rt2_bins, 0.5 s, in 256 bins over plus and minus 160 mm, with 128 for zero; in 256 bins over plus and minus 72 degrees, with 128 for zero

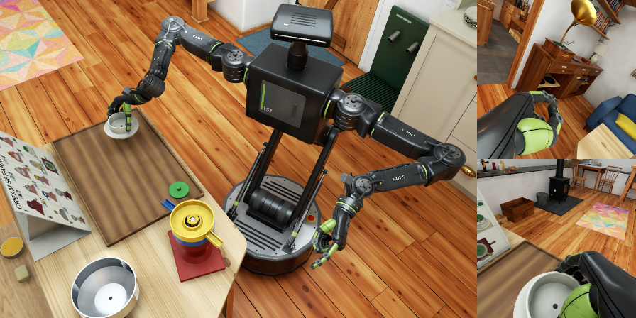R 354 -543 898, 50 -8 -87, -15 -99 0, 84, tips 16 -9 124, 22 89 125, 4 91 125, -13 88 121, -27 88 109. L 518 296 1021, 64 -63 -43, -70 -71 0, 0, tips 32 -78 94, 29 -110 121, 6 -40 64, -10 -37 59, -22 -38 54. Base. Camera 1061 375 1965, -57 -31 -76, -52 85 3

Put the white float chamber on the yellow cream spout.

0 178 200 165 128 128 145 71 128 127 128 128 128 128 128 128 128 128 128 128 128 128 128 128 128 128 128 128 128 255 128 128 128 128 128 128 128 128 128 128 128 128 128 128 128 128 128 128
